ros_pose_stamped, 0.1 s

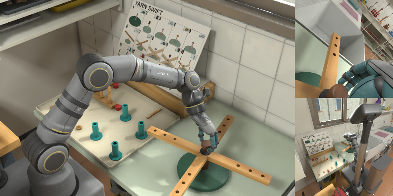R 489 -248 136, 0 0 -100, -23 -97 0, 36, tips 14 15 105, 19 64 106, 3 63 105. Base. Camera -265 -717 991, 57 55 -61, 70 -72 0
pose: {position: {x: 0.4891, y: -0.2478, z: 0.1363}, orientation: {x: 0.993, y: -0.117, z: 0.001, w: 0.000}}
gripper: {position: 0.0359}
thumb: {thumb_x: 0.0138, thumb_y: 0.0147, thumb_z: 0.1045}
index: {index_x: 0.0188, index_y: 0.0638, index_z: 0.1056}
middle: {middle_x: 0.0026, middle_y: 0.0626, middle_z: 0.1054}
base: {forward: 0.0000, left: 0.0000, turn_left: 0.000}

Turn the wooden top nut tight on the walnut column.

pose: {position: {x: 0.4890, y: -0.2471, z: 0.1367}, orientation: {x: 0.984, y: 0.180, z: 0.001, w: 0.000}}
gripper: {position: 0.0431}
thumb: {thumb_x: 0.0135, thumb_y: 0.0123, thumb_z: 0.1045}
index: {index_x: 0.0183, index_y: 0.0674, index_z: 0.1056}
middle: {middle_x: 0.0030, middle_y: 0.0662, middle_z: 0.1054}
base: {forward: 0.0000, left: -0.0002, turn_left: 0.000}
